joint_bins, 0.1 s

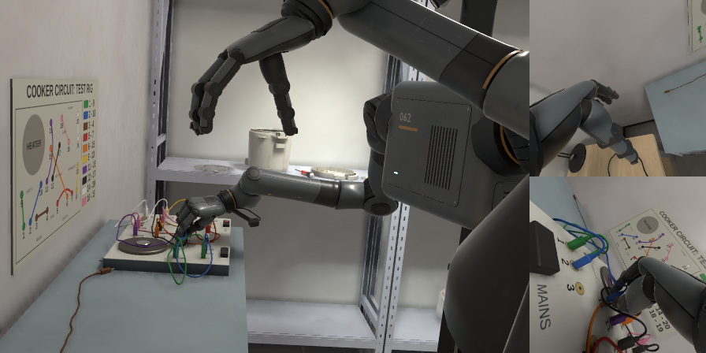R joints -28 31 28 110 84 -36 -73, 452 -531 59, 60 -21 -77, 76 44 47, 0, tips 11 38 123, 24 55 125, 6 45 63, -14 43 56. L joints 63 71 -31 124 71 -97 60, 546 184 416, 0 0 -100, -100 0 0, 96, tips 17 13 122, 29 -106 123, 6 -107 125, -18 -107 121. Torso joints 733. Base. Camera 769 811 468, -37 -91 -17, -93 36 8

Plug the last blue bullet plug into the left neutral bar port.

128 128 128 128 128 128 128 0 128 128 128 128 128 128 128 128 128 128 128 128 128 128 128 128 128 128 128 255 128 128 128 128 128 128 128 128 128 128 128 128 128 128 128 128
